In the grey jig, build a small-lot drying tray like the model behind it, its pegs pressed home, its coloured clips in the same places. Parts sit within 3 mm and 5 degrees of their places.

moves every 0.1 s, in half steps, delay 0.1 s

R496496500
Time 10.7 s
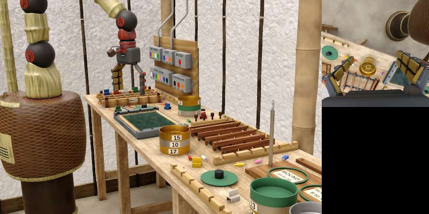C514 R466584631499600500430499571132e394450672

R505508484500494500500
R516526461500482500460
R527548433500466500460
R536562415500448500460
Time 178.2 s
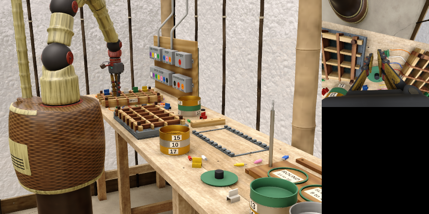C514 R433621805500600499438501578018e412477730

R489552574502478500500
R495556532
R498536504
R500512496
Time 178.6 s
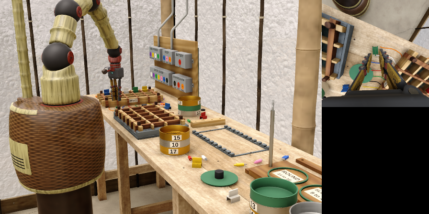C514 R431632819500600498428501570024e412491744

hold
R500496496502500500500
hold
hold
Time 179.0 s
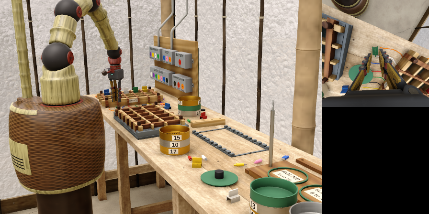C514 R431632819500600500428500570024e412491743

R500514498500498500500
R502530496
R502542496500498500500
R502540498502498500476
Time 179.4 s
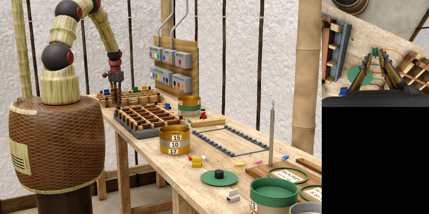C514 R431637819500600500428500569024e412493745

R498534496
R498526494500500500500
R500510498
hold
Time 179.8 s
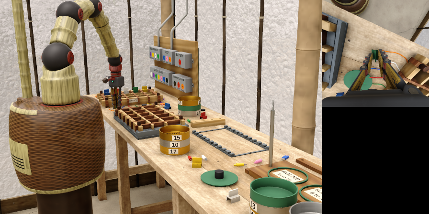C514 R431644819500600500427500568015e413498747

R500496498
hold
hold
R500462498
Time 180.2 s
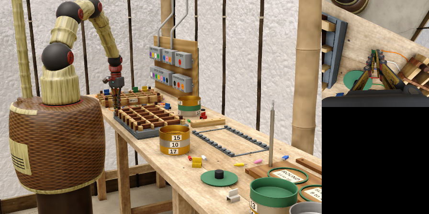C514 R431644819500600500427500568003e413498747

R500424496
R504384494
R511376480500498500500
R540392462500490500500
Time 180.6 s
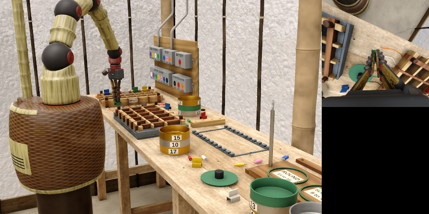C514 R432629818500600501427500568003e412490743

R569424435498480500500
R592462414498472500500
R600484408498464500500
R600496404498460500500
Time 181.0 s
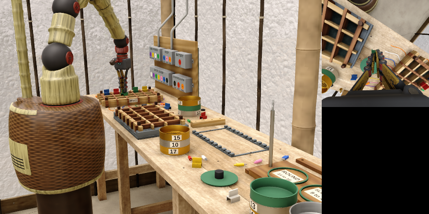C514 R445616805500600501418499557003e416478731

R598498404498456498500
R598496404498452498500
R600496402498450498500
R600496402498450498500
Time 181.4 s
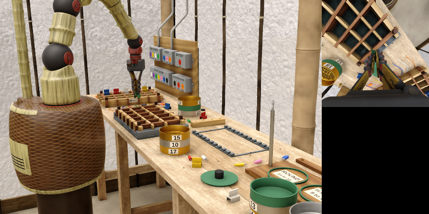C514 R465615787499600500404499529003e425474721

R600498402500450498500
R600498404500450498500
R600498404498452498500
R600498404498456496500
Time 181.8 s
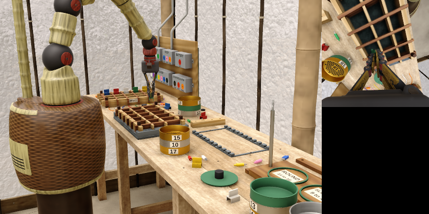C514 R488615766499600501400499490003e437472710

R600500404498460496500
R596510406498464498500
R590522414498472498500
R563540441498482498500
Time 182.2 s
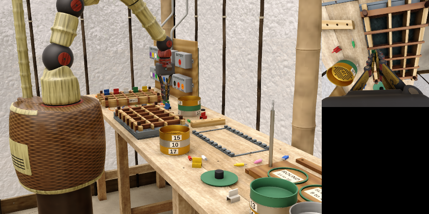C514 R507618748499600501406499466003e447474702

R533550467
R509538488498496498500
hold
hold
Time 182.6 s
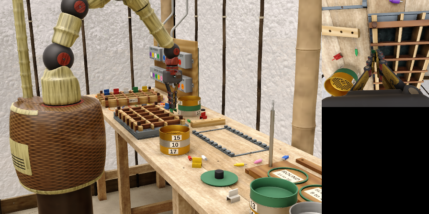C514 R511625744500600500407499462003e452479702

hold
hold
hold
R500498500
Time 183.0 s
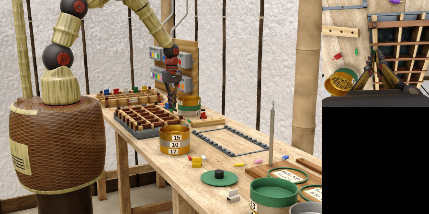C514 R511625744500600500407500462003e452479702

R500498502
hold
hold
hold
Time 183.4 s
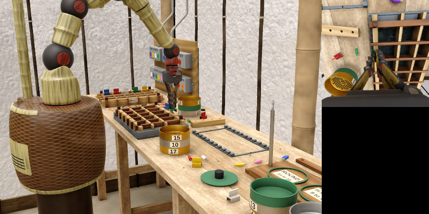C514 R511625744500600500407500462003e452479702

R496504500
R494512500500500502500
R494520500
R498522500
R498526498
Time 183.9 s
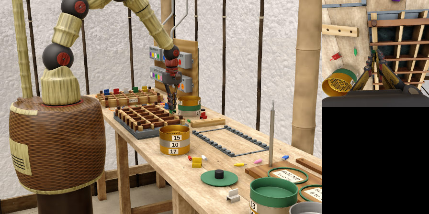C514 R511628744499600500407499462003e454481704

R498526498
R498518498
hold
hold
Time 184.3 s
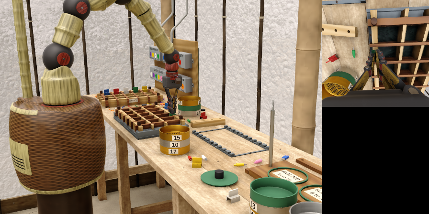C514 R511632744499600500407499462003e455483705

R498504498500500500510
R498504498500500500509
hold
hold
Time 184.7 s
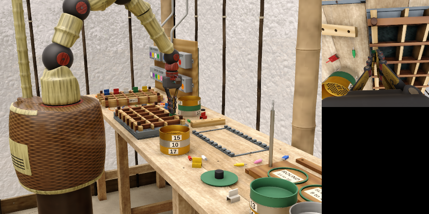C514 R511633744499600500407499462007e455484705

hold
hold
R496480496
R498446492502502500500
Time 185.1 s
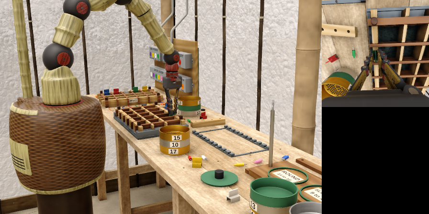C514 R511633744499600500407499462015e455483705

R504424464502510500509
R510434416500524500500
R513462374500538500500
R518484359500548500500
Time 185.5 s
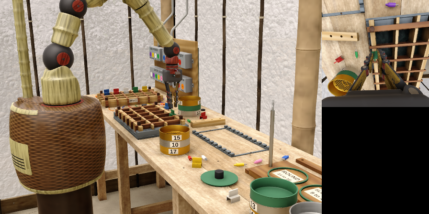C514 R511622737499600500405500469015e451475698

R520496357500554502500
R520500359498560502500
R520498359498566500500
R516496359498572500500
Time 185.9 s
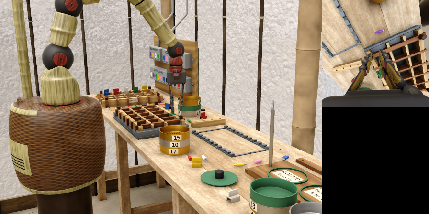C514 R515620709499600501400499505024e452471683

R516496357498574500500
R516498357498576500500
R518498359496578500500
R518498359496578500500
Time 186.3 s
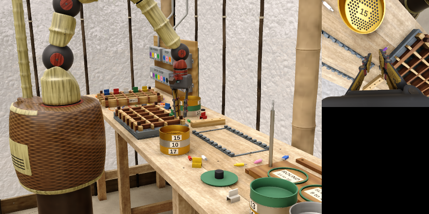C514 R519620681499600502415499553024e454470669

R518496359498578500500
R518496359498576500500
R516496359498574500500
R516498359496570500500
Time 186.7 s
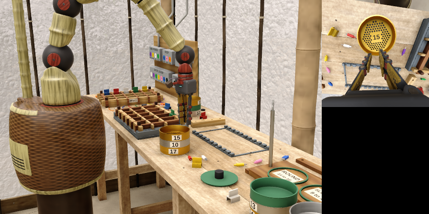C514 R523620653500600502454498589024e455470655

R518498359496564500500
R518496359498560500500
R516506361498552500500
R516524367498544498500
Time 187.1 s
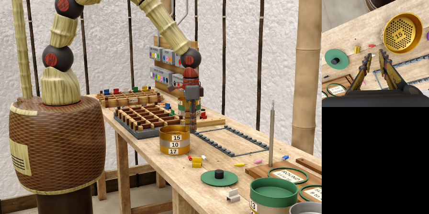C514 R527620621500600501503499600024e459475638

R510546396496532500500
R507560440496518500500
R503552478
R500528498498500498500
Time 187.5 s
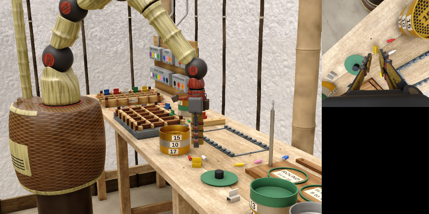C514 R529629604499600501521499598024e463482630

hold
hold
hold
hold
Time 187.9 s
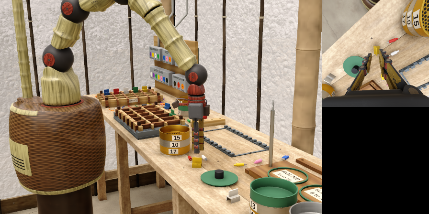C514 R530632603500600500521500598024e465484629

hold
R498512506500502500500
R498528510
R496542510
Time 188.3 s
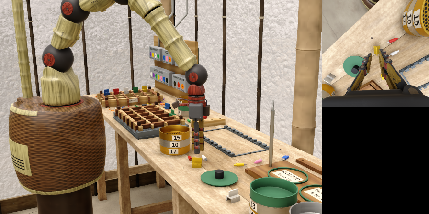C514 R530633604500600500522500598024e465485629

R498540504500500500476
R496534502
R496526500
hold
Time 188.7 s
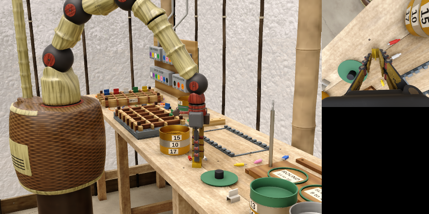C514 R530642605499600500522500598024e469490628

hold
R498496500
hold
hold
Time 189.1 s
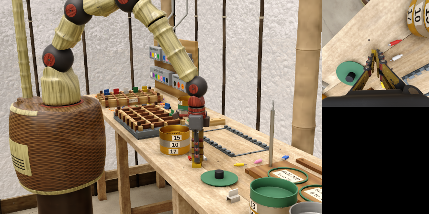C514 R530644605500600500522500598003e469491628

hold
hold
R498462500
R498424502
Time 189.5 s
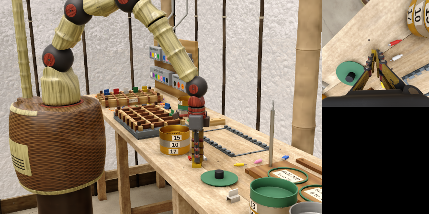C514 R530644605500600500522500598003e469491628

R498384506
R491376520500502500500
R492392556500508500500
R490424596500516500500
